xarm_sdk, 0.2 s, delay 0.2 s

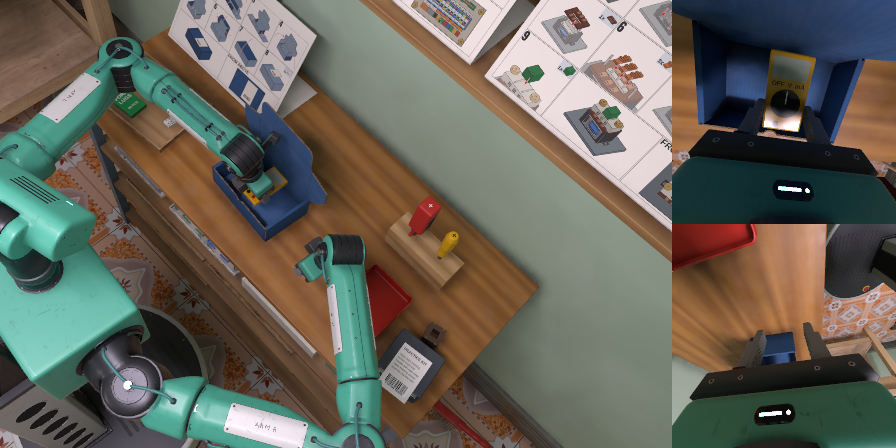R 518 -215 130, 0 34 -94, -100 0 0, 56. L 555 23 86, 22 0 -98, 0 -100 0, 55. Base. Camera 79 -548 1446, 37 25 -89, 75 -65 13
right.set_servo_cartesian([518.2, -215.4, 129.7, 180.0, 20.2, -89.9])
right.set_gripper_position(431)
left.set_servo_cartesian([554.8, 22.9, 85.8, -179.9, -12.6, 0.0])
left.set_gripper_position(428)
base.move(0.0, 0.0, 0.0)

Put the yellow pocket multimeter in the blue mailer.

right.set_servo_cartesian([518.3, -215.1, 129.8, 180.0, 20.1, -89.9])
left.set_servo_cartesian([556.4, 22.4, 31.1, -179.9, -12.7, -0.5])
left.set_gripper_position(337)
